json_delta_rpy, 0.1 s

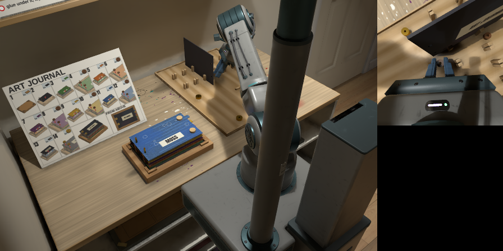R 646 -278 55, 20 46 -86, 91 -41 0, 18. Base. Camera -355 493 863, 64 -39 -66, -56 -83 -5

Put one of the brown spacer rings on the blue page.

{"arm": {"position": {"x": -13.5, "y": 7.9, "z": 8.8}, "rotation": {"roll": 0.0, "pitch": -0.1, "yaw": 0.2}, "grip": 0.00}}
